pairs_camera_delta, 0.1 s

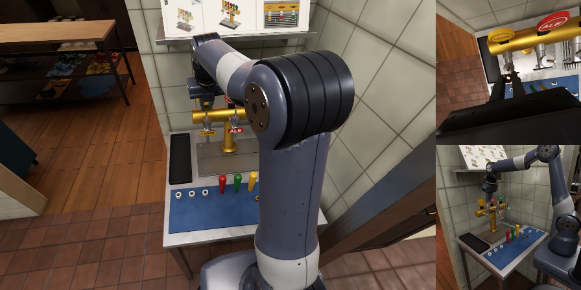R -40 -135 689, -6 46 89, 98 -16 15, 17. Base. Head -8 47. Camera 756, 0 -68 -74

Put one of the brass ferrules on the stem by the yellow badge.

position x=-2 y=-12 z=+6 rotation rx=+0.0 ry=-1.0 rz=-1.1 grip=-7
